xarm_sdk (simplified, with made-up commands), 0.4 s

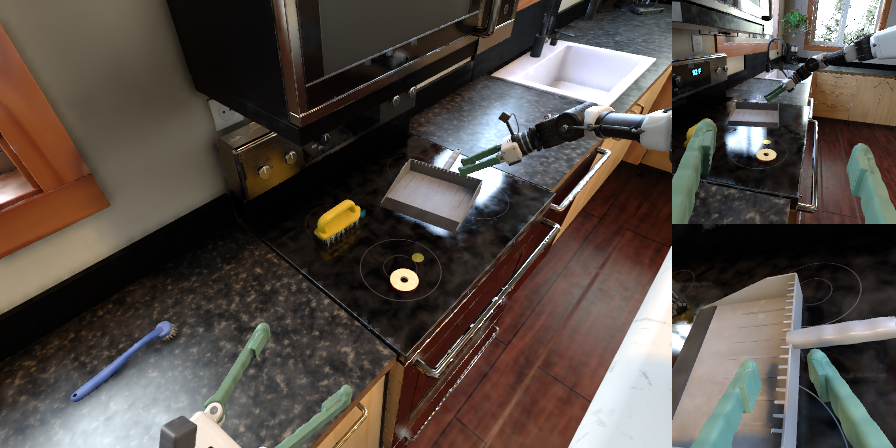R 629 -698 75, 71 39 -58, 39 -91 -13, 46. L 412 131 292, 16 -98 -7, -98 -16 -10, 124. Camera 197 243 759, 54 -49 -68, -70 -71 -5
right.set_servo_cartesian([628.9, -697.8, 74.6, -167.1, -53.4, 12.6])
right.set_gripper_position(314)
left.set_servo_cartesian([411.7, 131.0, 291.6, -125.0, -83.0, -135.8])
left.set_gripper_position(850)

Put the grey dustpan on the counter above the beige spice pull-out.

right.set_servo_cartesian([641.5, -691.1, 35.8, -167.2, -53.3, 12.6])
left.set_servo_cartesian([411.9, 130.9, 291.5, -125.0, -83.0, -135.8])
